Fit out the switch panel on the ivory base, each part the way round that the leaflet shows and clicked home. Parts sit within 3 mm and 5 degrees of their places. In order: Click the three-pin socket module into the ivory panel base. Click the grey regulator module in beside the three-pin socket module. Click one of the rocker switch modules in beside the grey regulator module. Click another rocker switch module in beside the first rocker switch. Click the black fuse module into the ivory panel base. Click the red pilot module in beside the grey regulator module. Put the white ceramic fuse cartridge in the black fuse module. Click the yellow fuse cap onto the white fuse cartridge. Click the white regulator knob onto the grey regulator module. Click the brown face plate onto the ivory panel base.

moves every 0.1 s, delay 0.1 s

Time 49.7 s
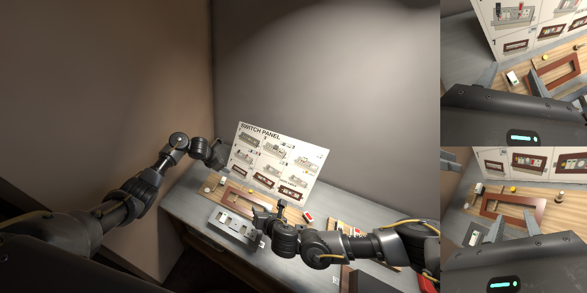C544 R539674335487564575598517503041e612602279 L504668386552583522541498409064e433621321

R526484497503480493500e536475481 L511506497499520506500e515468527
R526486496503480493500e534476479 L509508496499520506500e514465526
R526486497502480493500e531475479 L503510495500520506500e512466523
R526487498501480494500 L496510494500520505500e513470519
R525490499501483495500 L491510494500520505500e513472515
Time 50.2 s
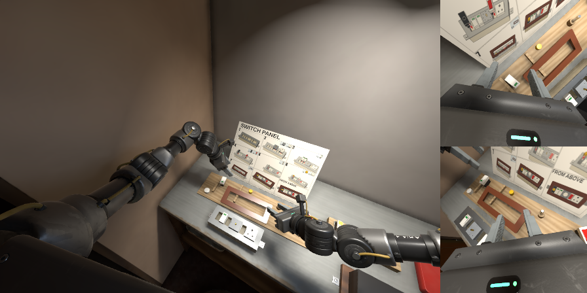C544 R553666333467564570592504539041e631587269 L509672384547588502505499400064e442603335

R524493499501487497500 L490509493501520505500e516474514
R521498499500491498500 L489509493501519506500e519475511
R516499501500495500500 L489508494501518506500e522476509
R509501500500498500500 L490509495501515505500e521480506
L491510496501512504500e518486503
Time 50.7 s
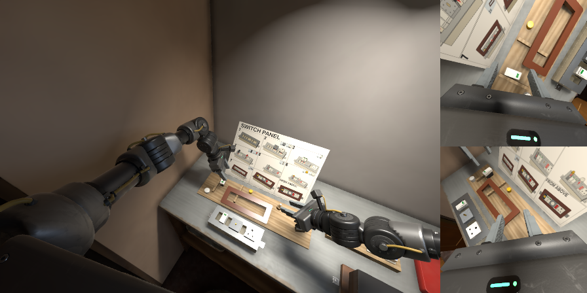C544 R563664333458564564584500554041e637580265 L504676381539592490476500403064e449593339

L493511497501508503500e517492500
L496511499501505501500e516498498
Le511500498
L500503500
hold
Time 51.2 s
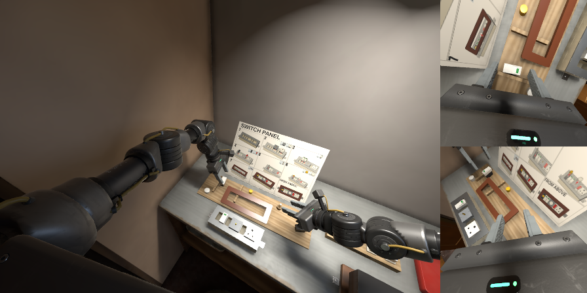C544 R564664333458564564584500555041e637580265 L502681381534593487463500407064e456590339

hold
hold
L499510499499499501500e518502495
L499518500e525506490
L500520501
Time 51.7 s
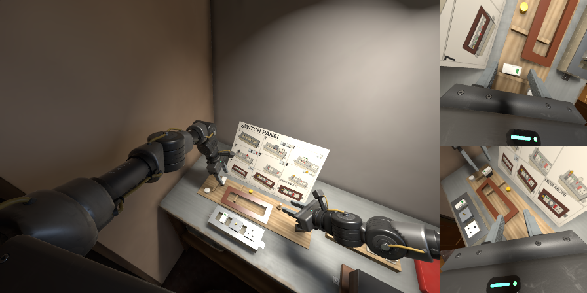C544 R564664333458564564584500555041e638580265 L502683380533593486464499407064e459590339

L500516501500500500460
L500511500500500500460
R499499500 L499505500500500500460e498502500
L499502500501500500460e496499502
L500501501501500500460e497499501
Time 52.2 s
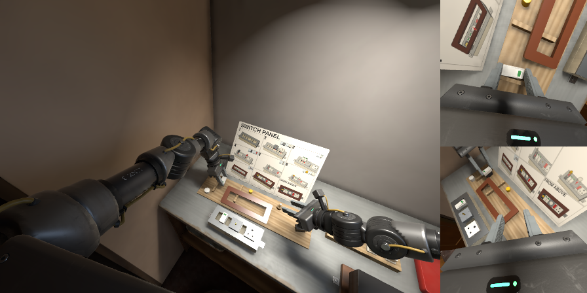C544 R564664333458564564584500555041e637580265 L502689381533593486464499407044e463593336

L500501500500500500490e499500500
L500501500500500500490
L500501500500500500490
hold
hold
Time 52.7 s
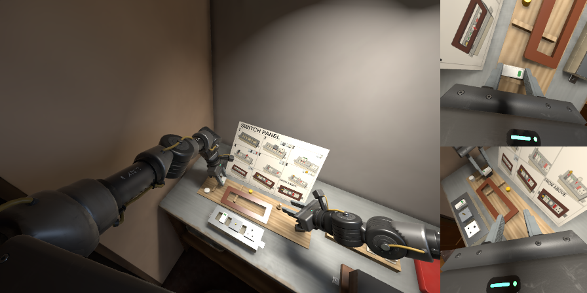C544 R564664333458564564584500555041e637580265 L501689381533593486464499407044e462593336

hold
hold
L500490499500500501500e486491509
L501479496499500501500e472483517
L502470489496497504500e467476518
L502472478492494506500e476479514
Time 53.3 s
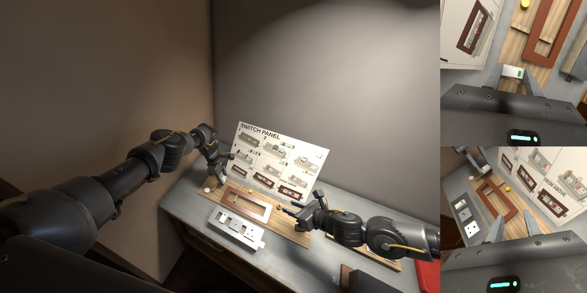C544 R563664333458564564584500555041e637580264 L502684380532594486464498407044e457590339

L503479476491489508500
L503488480493484508500
L502493486495481507500
L501496488496481507500
L500497490497480507500
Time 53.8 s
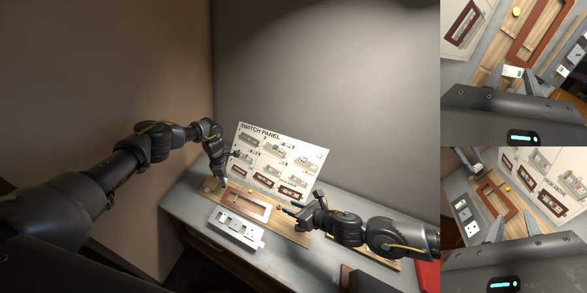C544 R563664333458564564584500555041e637580265 L503677371524595482488484402044e448584343

L500497490497481507500
L501497489498481508500
L501497489498481508500
L501497489499481508500
L500498490500481508500
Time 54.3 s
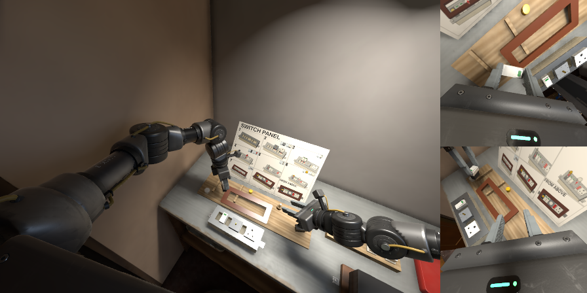C544 R564664333458564564584500555041e637580265 L503675365517597485523481405044e446586343

L500498490500481509500
L500498489501481508500
L500498489502481508500e504494502
L500498489502481508500e505489503
L500497489503480508500e509485504
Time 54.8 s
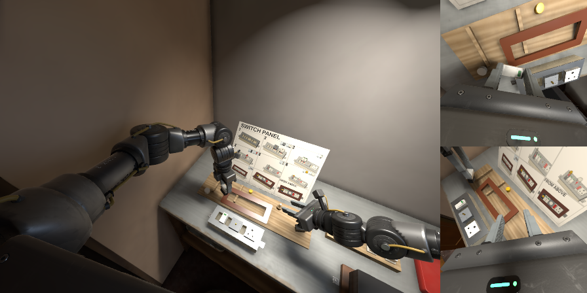C544 R564664333458564564584500555041e637580265 L503674360508599491555488417044e446586343

L500498489503480507500e508491502
L500498490504480507500e510490502
L500499490504481506500e512489502
L500498490505481506500e512489501
L501498489506481506500e513490500
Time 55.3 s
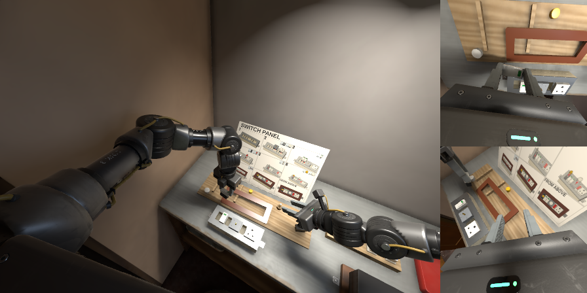C544 R564664333458564564584500555041e637580264 L504673355498600498580500439044e451580344

L500499489507480505500e514490500
L500499490507481504500e515487500
L500499490507481503500e516485500
L500498490508480503500e517490498
L500499489508480503500e518492497
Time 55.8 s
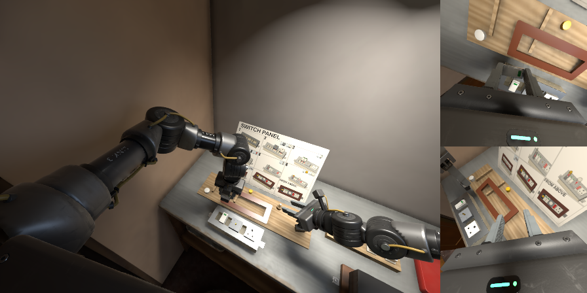C544 R564664333458564564584500555041e637580265 L504673350489599509595513473044e459574344

L501498490508481502500e516492497
L500499490508481501500e517490497
L500499490508480501500e516493496
L500499490507480501500e515497495
L501500490507480500500e518496494
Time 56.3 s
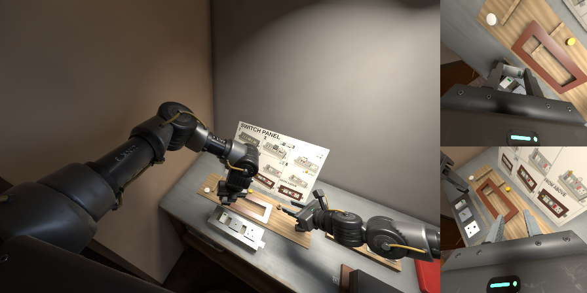C544 R564663333458564564584500555041e637580265 L504672345483597517598516508044e467571342

L500499490507481500500e517497494
L501499490508480499500e516497494
L501499490507480499500e515497494
L501500489507480499500e516498493
L500500489506480499500e516496493
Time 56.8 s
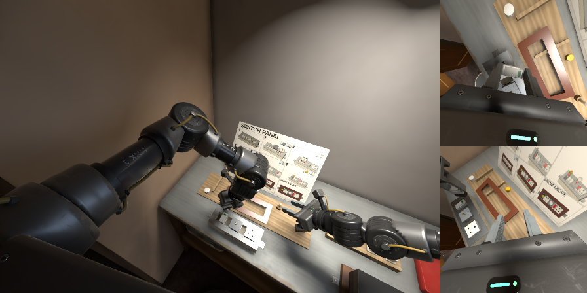C544 R564664333458564564584500555041e637580265 L504672341478595522592512538044e473569340

L500500488506480498500e513497494
L500500489505480498500e509502495
L500501488504480498500e508505495
L500502488504479498500e511500494
L501502488504480498500e512498494
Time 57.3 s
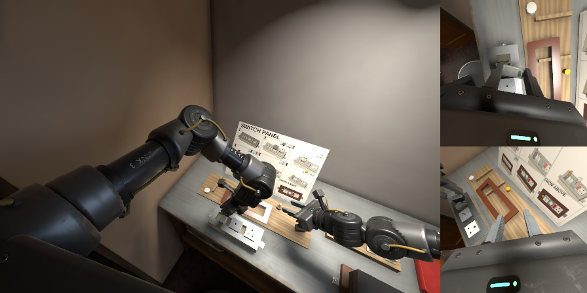C544 R564664333458564564584500555041e637580265 L504673335473594522573505568044e479570337

L501502487503481499500
L501503486502484499500
L501507489501488499500
L500511492500493499500
L500513496500496500500
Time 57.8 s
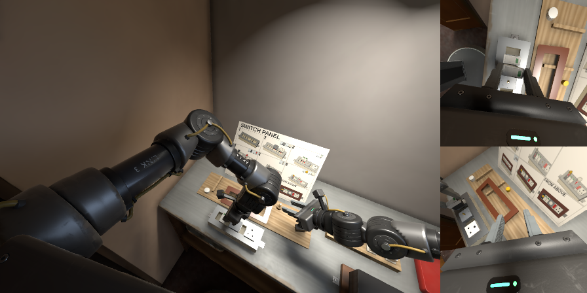C544 R564663333458564564584500555041e637580265 L505674329470593518552500585044e483571334

L500513498
L500508500
hold
hold
hold
hold
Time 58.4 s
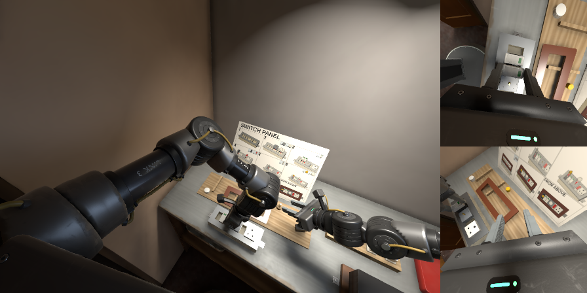C544 R564663333458564564584500555041e637580265 L504679328469593518550500586044e483575333

L499500500
L499501500
L498503500
L499505499
L499506499
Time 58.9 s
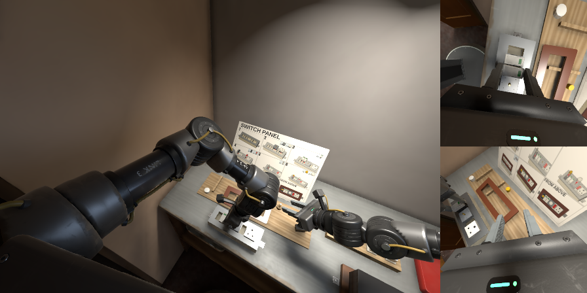C544 R564663333458564564584500555041e637580265 L504679329469593518551500586044e483576333

L500506500501500499500
L500506500
L500506500
L500506500
L500507500
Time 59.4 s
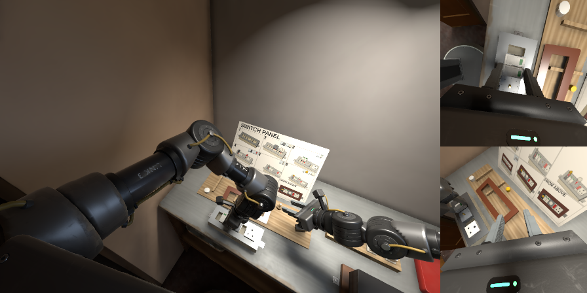C544 R564663333458564564584500555041e637580265 L504682329470593519551499586044e483578332

L500508500
L500508500
L500508500
L499509499
L499511499
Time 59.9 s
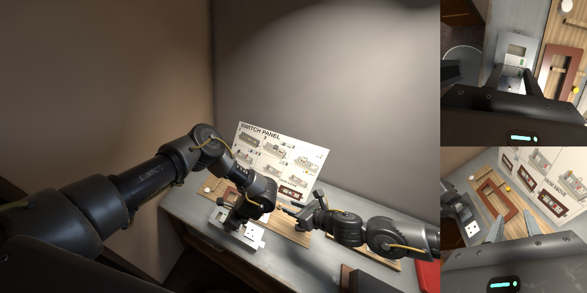C543 R564663333458564564584500555041e637580265 L504685329469593519550499586044e484580332

L500511500
L500512500
L500514500
L500501502500500500500
L500501501499500500500
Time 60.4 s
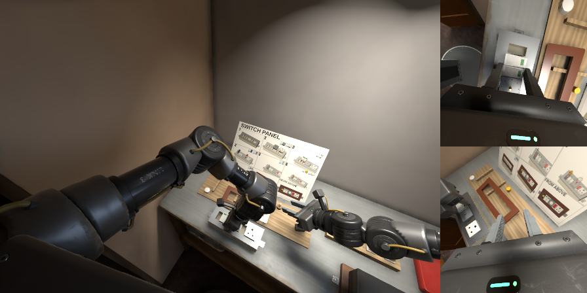C543 R564663334458564564584500555041e638580266 L504685329469593520550498586044e485581332

hold
hold
hold
hold
L500501500499500499500
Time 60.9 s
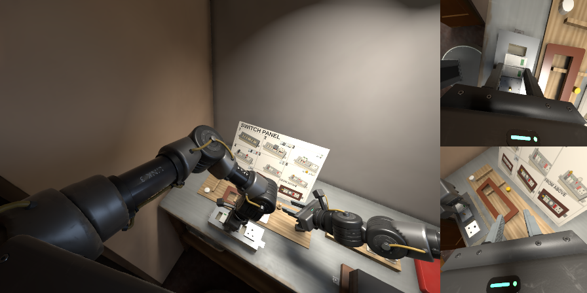C544 R564663333458564564584500555041e637580265 L504685329469593519550499586044e484581331

hold
L500500500
hold
hold
L500500500499500500520
hold
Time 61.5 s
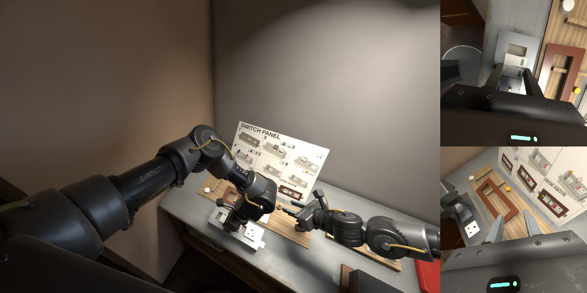C544 R564663333458564564584500555041e637580265 L504685329469593519550499586044e484580331

hold
hold
hold
hold
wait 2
R506502497500504500500 L500490500
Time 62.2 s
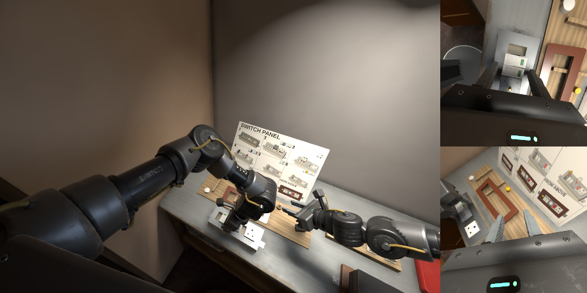C544 R564663333458564564584500555041e637580265 L504685329469593518550500586064e483580331

R512503493500508500500 L498478499
R517505490500513500500 L494464498e495468512
R519505489500517500500 L487456494e496454513
R520508488500520500500 L475455491500500500500e494447513
R520510488500520500523 L464459486e485455514
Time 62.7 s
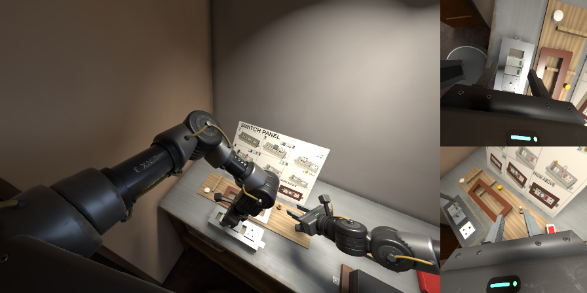C544 R571666329471565571593500538041e639584258 L501671327470594519551499586064e481564336

R519513489499520500500e500513491 L456467484e482462512
R519514490499520499500e495520491 L451473482e482468510
R516516492500520499500e491524493 L449480481e482477509
R514519492500519500500 L451486481e481489508
R510518495500516500500 L457491483
